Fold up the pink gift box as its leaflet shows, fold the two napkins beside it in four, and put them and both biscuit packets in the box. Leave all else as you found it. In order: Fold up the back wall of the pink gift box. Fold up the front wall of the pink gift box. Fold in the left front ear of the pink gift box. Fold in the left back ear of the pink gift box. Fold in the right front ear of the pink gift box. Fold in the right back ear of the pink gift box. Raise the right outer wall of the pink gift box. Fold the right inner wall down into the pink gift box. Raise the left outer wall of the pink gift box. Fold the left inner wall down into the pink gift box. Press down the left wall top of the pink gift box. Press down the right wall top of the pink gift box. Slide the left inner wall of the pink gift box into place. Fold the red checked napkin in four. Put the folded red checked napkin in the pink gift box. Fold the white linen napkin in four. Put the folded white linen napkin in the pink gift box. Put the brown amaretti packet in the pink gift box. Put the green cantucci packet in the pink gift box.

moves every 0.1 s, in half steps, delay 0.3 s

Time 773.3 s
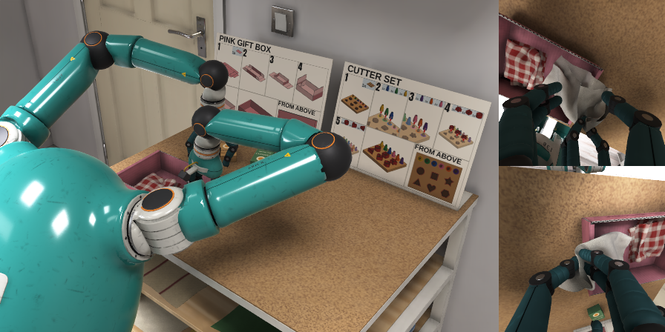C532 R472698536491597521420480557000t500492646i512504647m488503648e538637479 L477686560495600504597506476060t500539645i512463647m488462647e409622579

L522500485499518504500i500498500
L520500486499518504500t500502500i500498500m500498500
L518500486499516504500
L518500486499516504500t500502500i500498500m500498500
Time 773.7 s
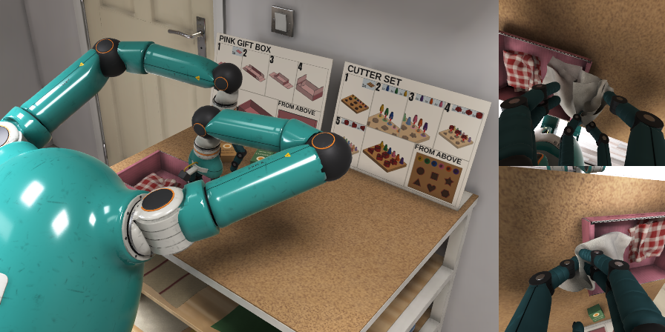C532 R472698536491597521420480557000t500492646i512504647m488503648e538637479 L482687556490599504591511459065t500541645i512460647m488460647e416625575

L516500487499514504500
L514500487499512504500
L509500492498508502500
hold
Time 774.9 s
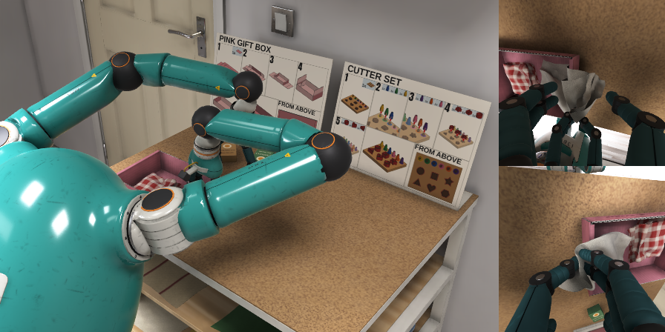C532 R472698536491597521420480557000t500492646i512504647m488503648e538637479 L489688550481598507580519443072t500545645i512456647m488456647e427630564

L506526491509500513500t500501500m500499500
L505528493508500511500
L503530493508500509500
L503532493506500509500
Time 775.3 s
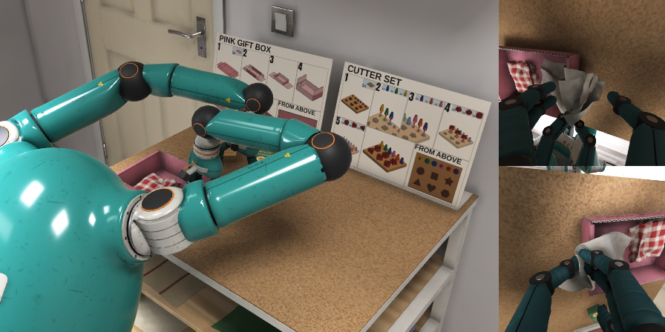C532 R472698536491597521420480557000t500492646i512504647m488503648e538637479 L490692548473596512578529444077t500547645i512453647m488453647e433634557

L501534496506500509500
L498532500505500507500
L495528505i500501500
L489520506
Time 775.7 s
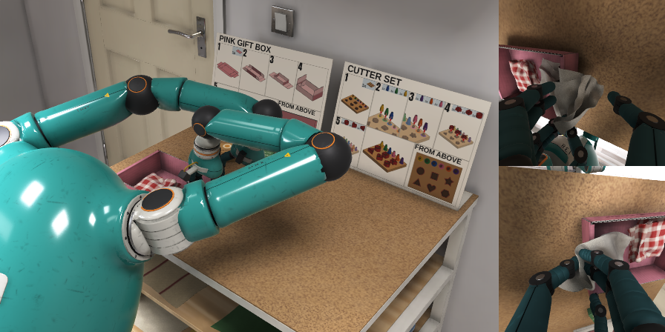C532 R472698536491597521420480557000t500492646i512504647m488503648e538637479 L491699547466592517575538446078t500548645i512453647m488453647e438640551

L485510509t500499500m500501500
L485504509t500496500i500503500m500503500
L487502509t500497500
L487500509t500497500i500503500m500503500
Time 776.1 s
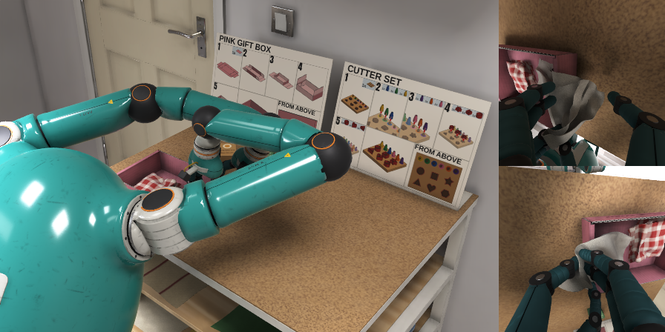C532 R472698536491597521420480557000t500492646i512504647m488503648e538637479 L490705548463591519574542447078t500548645i512453647m488453647e438643551

L487500507t500499500i500501500m500501500
L493498504t500501500
Lt500501500
L500500500
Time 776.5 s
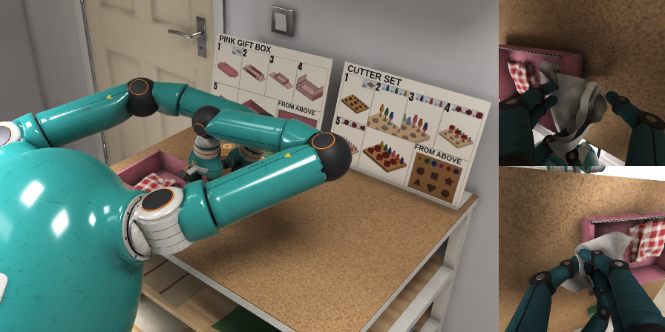C532 R472698536491597521420480557000t500492646i512504647m488503648e538637479 L487705550463591519574542447072t500545645i512456647m488456647e436641555

hold
L500500500500500502500t500502500i500497500m500497500
L504502499503500505500
L507504496506500509500t500504500i500496500m500496500
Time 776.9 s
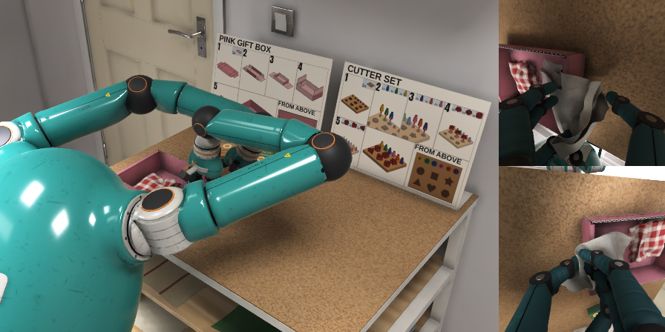C532 R472698536491597521420480557000t500492646i512504647m488503648e538637479 L486705550463591519574541447072t500545645i512456647m488456647e435641557

L505504497508500511500i500497500m500497500
L500506500508500511500t500504500i500496500m500497500
L495508503508500511500m500497500
L491508506506500509500t500502500e505520495
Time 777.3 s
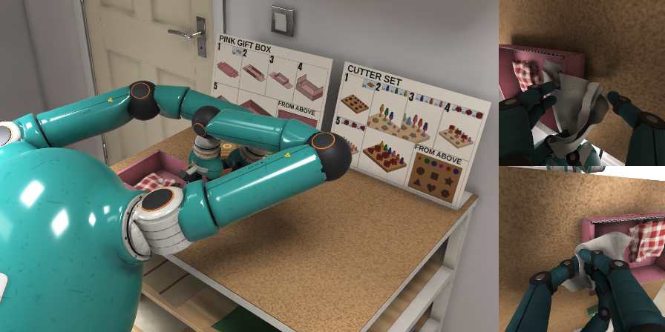C532 R472698536491597521420480557000t500492646i512504647m488503648e538637479 L486706550459588522572546448078t500548645i512453647m488453647e438643553

L489506506505500505500e499506504
L487502507t500501500e498490509
L487498509e494482511
Re498494498 L487500509e493484516
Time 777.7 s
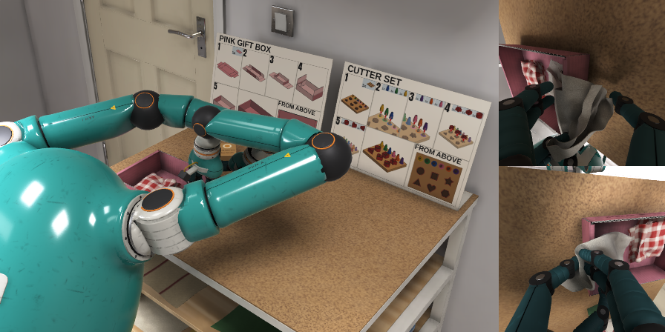C532 R472698536491597521420480557000t500492646i512504647m488503648e538637479 L485707551452584526569554451084t500551646i512450647m488450647e440647549

L487500509e493484514
L489498508t500499500e494484509
L493496504498500500500t500495500i500503500m500503500
L500494498498500498500t500496500
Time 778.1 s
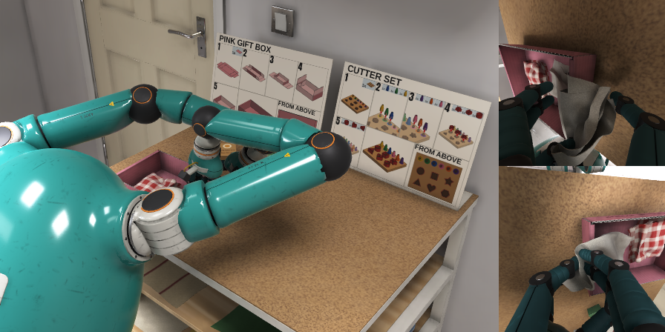C532 R472698536491597521420480557000t500492646i512504647m488503648e538636479 L482707552452584527568555452085t500551646i512450647m488450647e439644551

L502494500497500496500m500502500
L502494500497500496500t500494500i500506500m500505500
L502496498497500496500t500498500m500505500
L504496497497500496500t500498500i500505500m500505500
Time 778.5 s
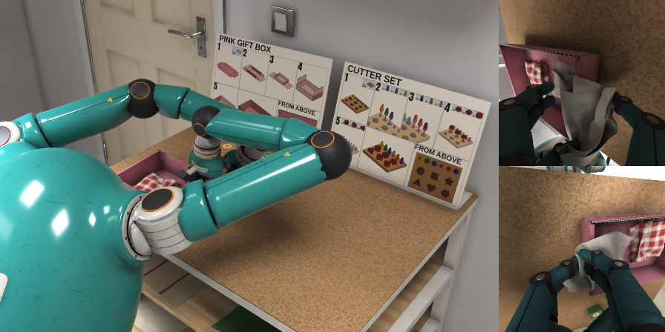C532 R472698536491597521420480557000t500492646i512504647m488503648e537636479 L481706553453584526569554451079t500548646i512452647m488452647e437642553

L504496497497500496500t500499500i500505500m500505500
L504496499497500496500t500494500i500505500m500505500
L502498500497500496500t500496500i500505500m500505500
L502498498497500496500t500495500i500505500m500505500
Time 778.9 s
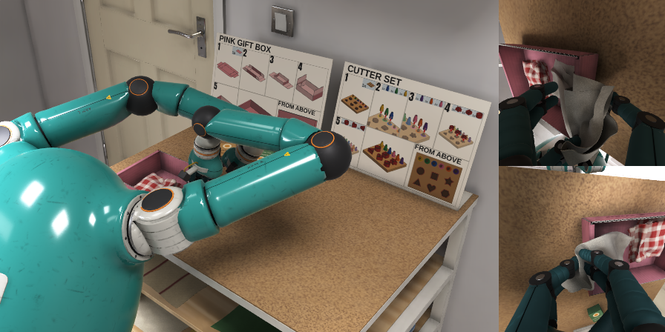C532 R472698536491597521420480557000t500492646i512504647m488503648e537636479 L482705553455586524570551450071t500545646i512458647m488457647e436640554

L504496497495500497500t500495500i500505500m500505500
L504496497495500497500t500495500i500505500m500505500
L502498498497500496500t500495500i500505500m500505500
L502498498497500496500t500495500i500505500m500505500
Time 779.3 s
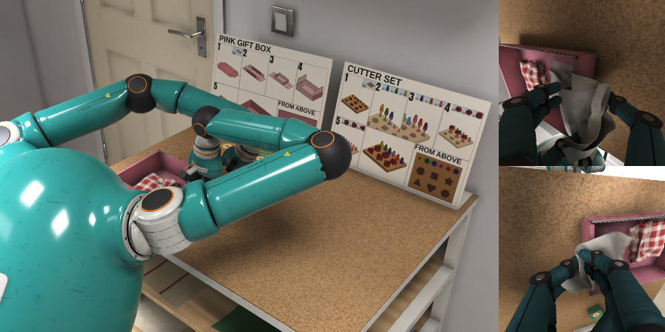C532 R472698536491597521420480557000t500492646i512504647m488503648e537636479 L482705552457588523571548449060t500540646i512463647m488463647e436639555

L502496500t500495500i500505500m500505500
L502496500497498496500t500495500i500505500m500505500
L504496497497498496500t500495500i500505500m500505500
L504496497497500496500t500495500i500505500m500505500
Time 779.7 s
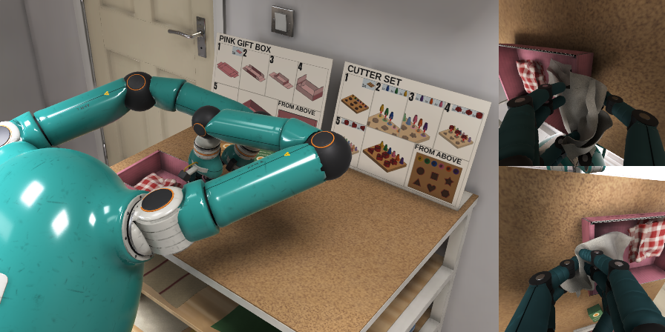C532 R472698536491597521420480557000t500492646i512504647m488503648e537636479 L483704552460589520573545448048t500534646i512469647m488468647e435639557

L504498497497500496500t500495500i500505500m500505500
L502496498497500496500t500495500i500505500m500505500
L502496498497500496500t500495500i500505500m500505500
L502496500497500496500t500495500i500505500m500505500
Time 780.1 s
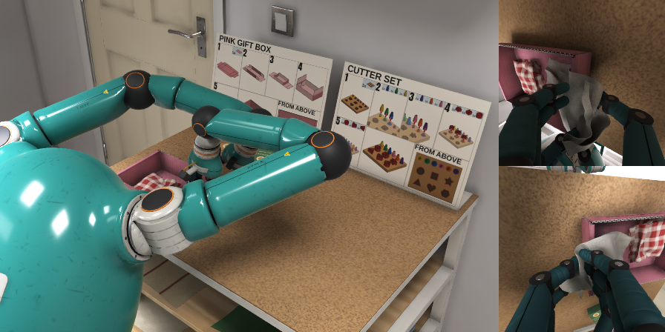C532 R472698536491597521420480557000t500492646i512504647m488503648e537636479 L484703551462591518574542447037t500528646i512475647m488474647e434638557

L502498500497500496500t500495500i500505500m500505500
L504498497497500496500t500495500i500505500m500505500
L504496497497500496500t500495500i500505500m500505500
L504496497497500496500t500495500i500505500m500505500
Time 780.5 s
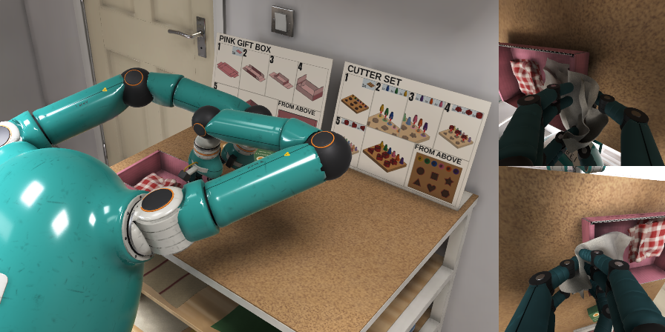C532 R472698536491597521420480557000t500492646i512504647m488503648e537636479 L484703551464592517575539446025t500522646i512480647m488480647e433637559

L502496498495500497500t500495500i500505500m500505500
L502496498t500495500i500505500m500505500
L502498500t500495500i500505500m500505500
Lt500495500i500505500m500506500
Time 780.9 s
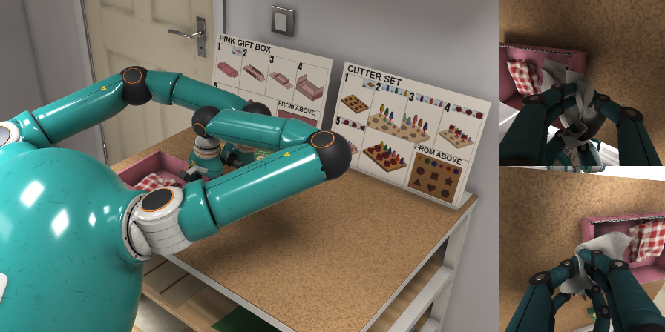C532 R472698536491597521420480557000t500492646i512504647m488503648e537636479 L485702550467593515576536446013t500516646i512486647m488485647e433636560

Lt500495500i500505500m500506500
Lt500495500i500506500m500506500
Lt500494499i500506499m500506499
Lt500497499i500508499m500508499
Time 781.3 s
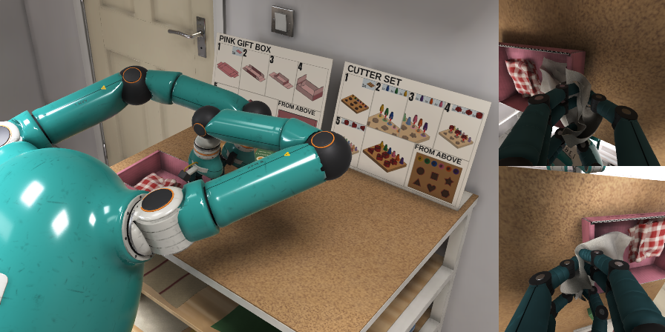C532 R472698536491597521420480557000t500492646i512504647m488503648e537636479 L485701550467594513576535445002t500510646i512491647m488491647e432636560

Lt500493497i500506497m500506497
Lt500487494i500511495m500511495
Lt500481491i500514493m500515493
Lt500480491i500515493m500515493
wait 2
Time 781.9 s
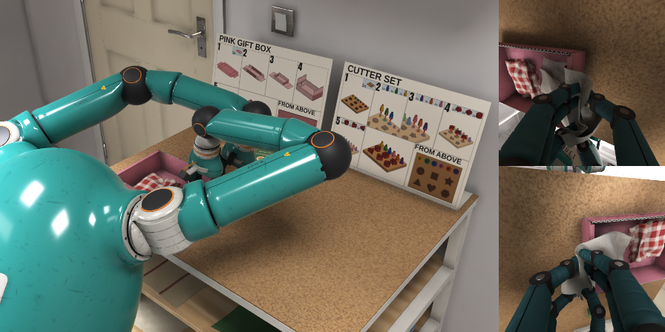C532 R472698536491597521420480557000t500492646i512504647m488503648e537636479 L485701550467593513576535445000t500510647i512494648m488493648e432636560

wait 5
R496498503500500498500 L496498503497500496500
R495496503497500496500 L495494505497500495500
R491496506497500495500 L493492505496500493500
R491496506496500493500 L493492505495500493500
R491496506495500493500 L491492506495500493500
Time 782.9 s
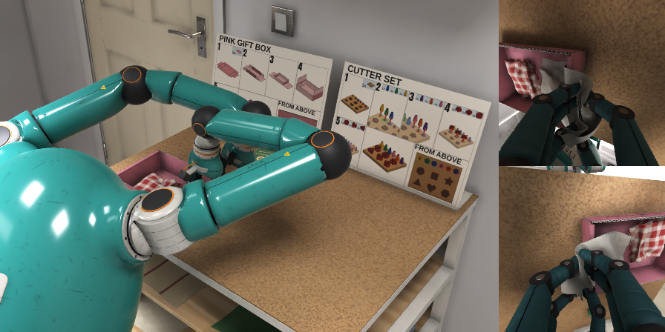C532 R472698536491597521420481557000t500492646i512504647m488503648e537636480 L485701550468594513576534445000t500509647i512493648m488493648e432636561

R491496506495500493500 L489494508495500493500
R489498506495498493500 L489494508494500491500
R487498507494500491500 L489496508494500491500
R485500509494500491500 L488496511492500491500
